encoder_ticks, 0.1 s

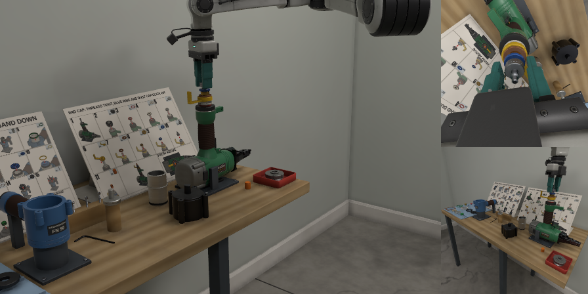R joints 30 96 -94 94 96 -85 162, 906 92 316, 0 0 -100, -99 15 0, 36. Torso joints 486. Camera -342 912 555, 79 -55 -28, -58 -81 -3
2395,3143,974,3120,3138,1078,3891,36,486

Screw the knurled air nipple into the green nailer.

2396,3142,975,3121,3137,1077,3874,36,486
